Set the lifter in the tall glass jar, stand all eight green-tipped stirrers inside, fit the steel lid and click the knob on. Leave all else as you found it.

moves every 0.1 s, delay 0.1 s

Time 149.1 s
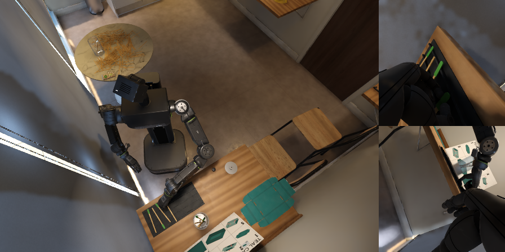C565 R403851333510589456583468455080t513490603i518589604m503590605r489590602l476588586e348810428 L462844271518595475582499557002t515472590i515451592m506463562r492466556l482467550e527790346

Lt500501499i500501499
Lt500499498i500502497m500500498r500500498l500500498
Lt500497499i500504498m500500497
Lt500497499r500500497
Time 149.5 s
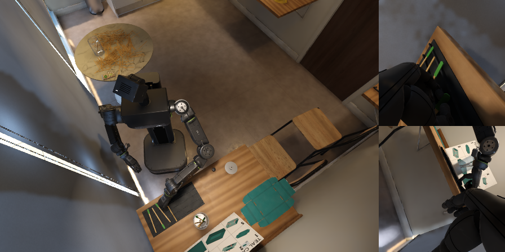C565 R403851333510589456583468455080t513490603i518589604m503590605r489590602l476588586e348810428 L462844271518595475582499557001t515472590i516454591m506463562r492467555l482467549e527790346

Lt500499501i500500501m500500502r500500501l500500502
Lt500496501i500501501
hold
Lt500496500i500502500
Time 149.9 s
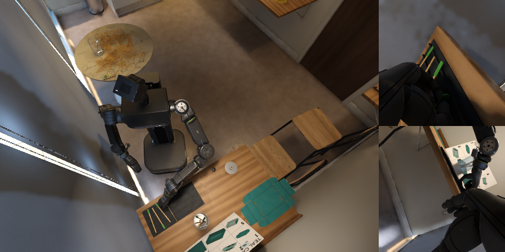C565 R403851333510589456583468455080t513490603i518589604m503590605r489590602l476588586e348810428 L462844271518595475582499557000t515469590i516456592m506463562r492467555l482467550e527790346

Lt500499499i500502499
Lt501498499i501503498m500500497r500500498l500500498
hold
L500491501500498502500t501497498i501504498r500500497l501500498
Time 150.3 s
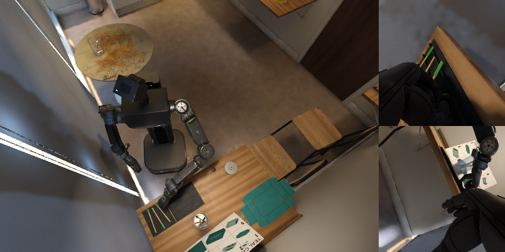C565 R403851333510589456583468455080t513490603i518589604m503590605r489590602l476588586e348810428 L462844271518595475582499557000t514468590i516457592m506463562r492466555l482467550e527790346

L501477501502496506500m500500497l501500498e508490499
L502461500504494511500r500500498
L505451499506492516500t500497499m500500497l500500498
L507446497508491519500
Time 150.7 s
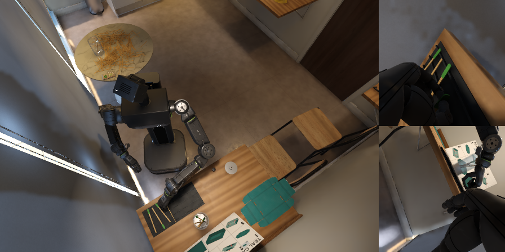C565 R403851333510589456583468455080t513490603i518589604m503590605r489590602l476588586e348810428 L462839271514596477580502560000t515468590i517457591m506463558r492467552l483467547e528788346

L509444497508490520500r499499499l500499499
L510443496509489521500
L510443496509489521500
L511443496509489522500
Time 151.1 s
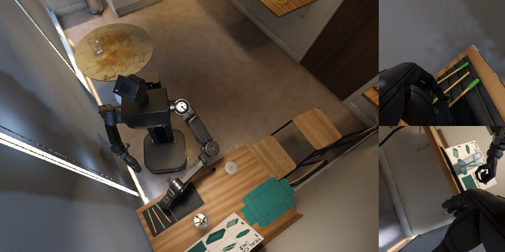C565 R403851333510589456583468455080t513490603i518589604m503590605r489590602l476588586e348810429 L464822270495599486571513569000t515468590i517457591m506463556r492466551l482466546e534783347

L511444496508489522500
L511444496508489522500
L511445496509489521500e510486503
L512445496509489521500
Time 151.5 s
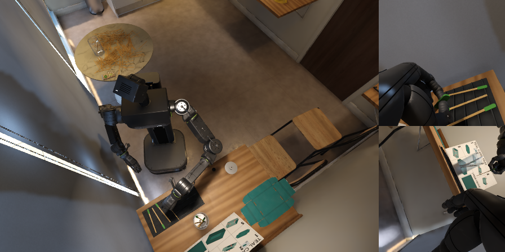C565 R403851333510589456583468455080t513490603i518589604m503590605r489590602l476588586e348810429 L467804269473596493558522578000t515468590i517457591m506463556r491466550l482466546e537780348

L513445495509489521500
L515445494508489522500
L517447493508489522500
L521448492508489522500
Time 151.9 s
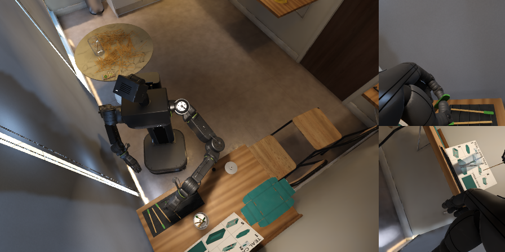C565 R403851333510589456583468455080t513490603i518589604m503590605r489590602l476588586e348810428 L471784267450586498540525588000t515468590i517457591m506463556r491466550l482466546e540775349

L524451490508489521500
L529454488508490521500
L533458486509489521500
L538464483509489522500
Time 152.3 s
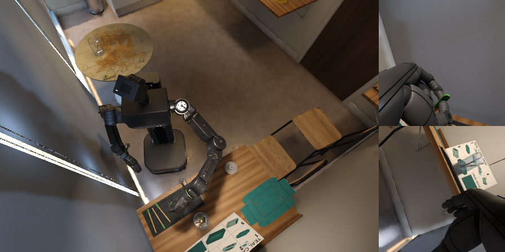C565 R403851333510589456583468455080t513490603i518589604m503590605r489590602l476588586e348810429 L477770264433574499526525593000t515468590i517457591m506463556r491466550l482466546e541773349

L542471481509489522500e502494500
L546480480508489522500e502496500
L549488478508489521500
L551494478508489521500
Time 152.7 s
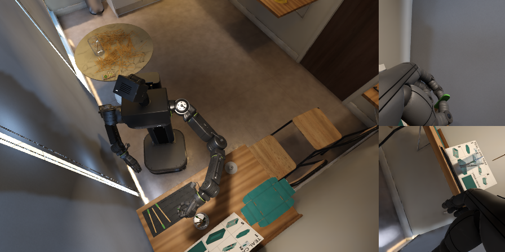C565 R403851333510589456583468455080t513490603i518589604m503590605r489590602l476588586e348810429 L491759257416554496507518598000t515468590i517457591m506463556r491466550l482466546e542771349

L551499477508489521500
L551502477508488521500
L549505477508488521500
L546507479508490518500
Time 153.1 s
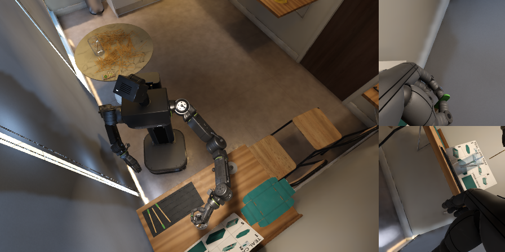C565 R403851333510589456583468455080t513490603i518589604m503590605r489590602l476588586e348810429 L505758250407537490494511599000t515468590i517457591m506463556r491466550l482466546e541771348

L540510482506492515500
L529510486504494510500
L517507492
L507503497
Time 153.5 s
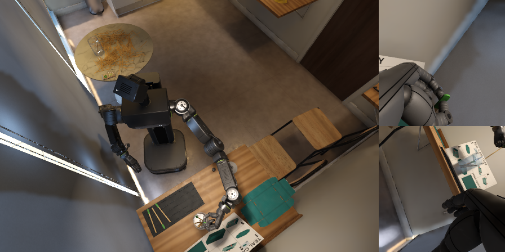C565 R403851333510589456583468455080t513490603i518589604m503590605r489590602l476588586e348810429 L519760244403520484484501599000t515468590i517457591m506463556r491466550l482466546e537769344

hold
hold
L499499501500500500500
Lt501496498i500502499r500499499l500500499
hold
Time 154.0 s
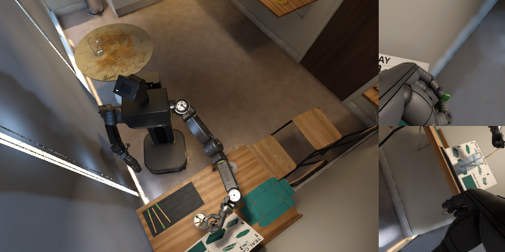C565 R403851333510589456583468455080t513490603i518589604m503590605r489590602l476588586e348810429 L520761242403519482482500598000t515468590i517457591m506463556r491466550l482466546e536768343

hold
L500503503504500496500
L501508503508500492500
L501513503508500492500
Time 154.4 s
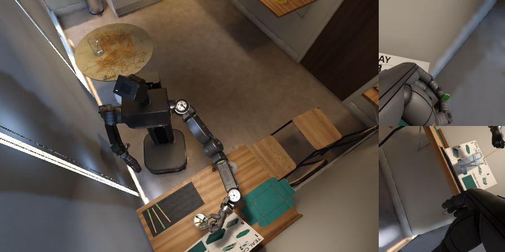C565 R403851333510589456583468455080t513490603i518589604m503590605r489590602l476588586e348810429 L520762243404521483482499598000t515468590i516457592m506463556r491465550l482466545e536768343

L501519502
L500529503
L500539503
L502549506
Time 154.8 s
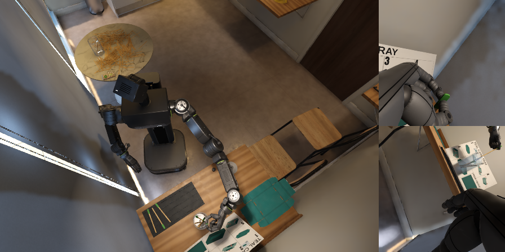C565 R403851333510589456583468455080t513490603i518589604m503590605r489590602l476588586e348810429 L521769243405527484482494598000t515468590i516457592m506463556r491465550l482466545e536768343

L504554509
L504553511
L504549511
L503541508
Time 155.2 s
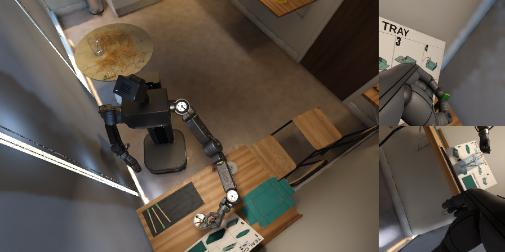C565 R403851333510589456583468455080t513490603i518589604m503590605r489590602l476588586e348810429 L522785245405527484482494598000t515468590i516457592m506463556r491465550l482466545e536776345

L501532505
L500521503
hold
hold
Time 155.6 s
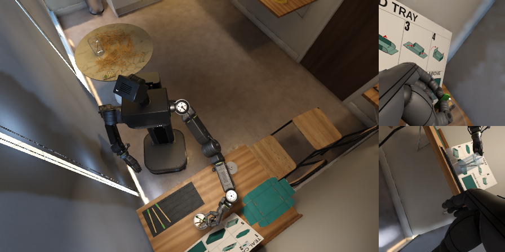C565 R403851333510589456583468455080t513490603i518589604m503590605r489590602l476588586e348810429 L523795246405527484482494598000t515468590i516457592m506463556r491465550l482466545e535781346

hold
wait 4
L498498502
hold
hold
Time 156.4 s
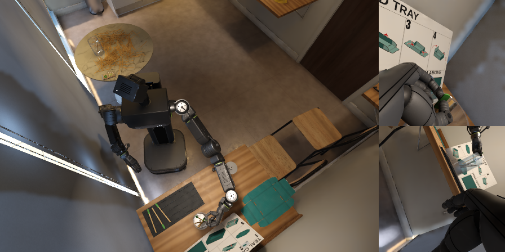C565 R403851333510589456583468455080t513490603i518589604m503590605r489590602l476588586e348810429 L523796247405527484482494598000t515468590i516457592m506463556r491465550l482466545e534781346

hold
L500499501
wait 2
Lt500498499i500501499
L499495501500500499500t500500501i500501500
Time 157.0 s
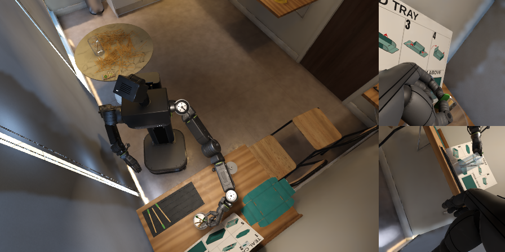C565 R403851333510589456583468455080t513490603i518589604m503590605r489590602l476588586e348810429 L523796247405527484482494598000t515468590i516457592m506463556r491465550l482466545e535782346

L499480502499502496500t500501500i500499500e508489501
L499461503497505491500t500502500i500498500
L493447505495508486500t500502499i500497500
L484441507493510482500t500503500i500497500
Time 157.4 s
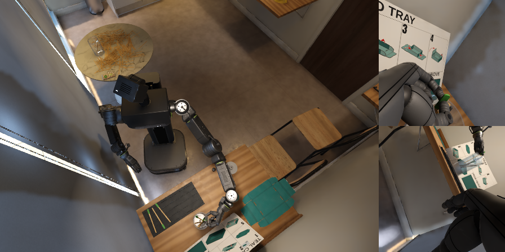C565 R403851333510589456583468455080t513490603i518589604m503590605r489590602l476588586e348810429 L523791247406531486483495598000t515469590i516456592m506463556r491465550l482466545e536779347

L469447509492511479500t500508501i499490500m500500502r500500502l500500501
L457456511492511478500m500500504r500502503l500501503
L446468514492511478500t500504500i499493500m500500505
L441477515492511478500i499497500r500501503l501501503
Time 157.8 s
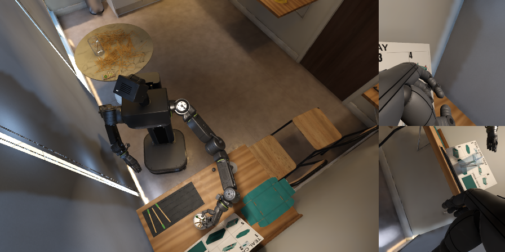C565 R403851333510589456583468455080t513490603i518589604m503590605r489590602l476588586e348810429 L515775249413549493494505600008t515476591i515447592m506463558r492466551l482466546e540772347

L438485516492512478500m500500502e501491500
L436489516492512479500m500500501
L435494517492512479500r500500501l500500501
L434499517492512479500r500500501l500500501
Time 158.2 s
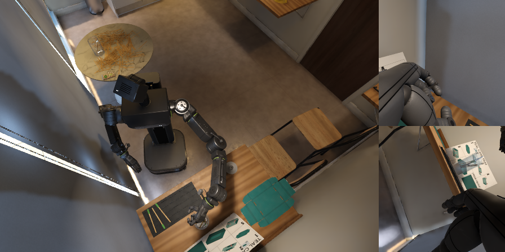C565 R403851333510589456583468455080t513490603i518589604m503590605r489590602l476588586e348810429 L497770253427568497509513599010t514476591i514444592m506463561r492467554l482467549e541769347

L435504517492512478500m500500501
L437511516492512478500
L441520516492512478500r500500501
L445529515492512478500e482500487
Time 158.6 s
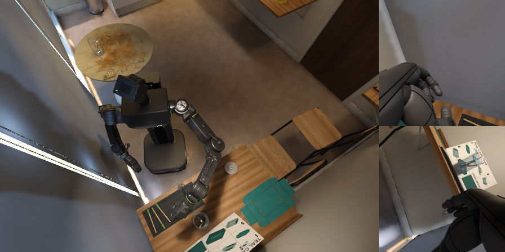C565 R403851333510589456583468455080t513490603i518589604m503590605r489590602l476588586e348810429 L477771258445584499525518595010t514477590i514444592m506463562r492467555l482467550e537767344

L452538513492512479500e483503489
L459546511492512479500e483506490
L468553509492512478500
L475557508492512478500
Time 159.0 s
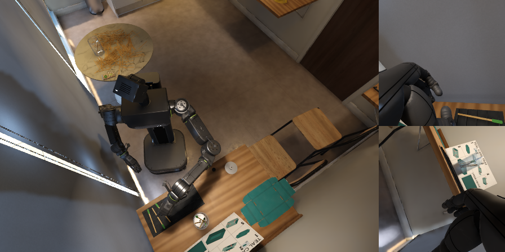C565 R403851333510589456583468455080t513490603i518589604m503590605r489590602l476588586e348810429 L462783262466594497541518589010t514477590i514444592m506463562r492467556l482467550e532768340

L482560506492512478500
L486562506492511478500
L489562505492511478500
L490563505492511478500
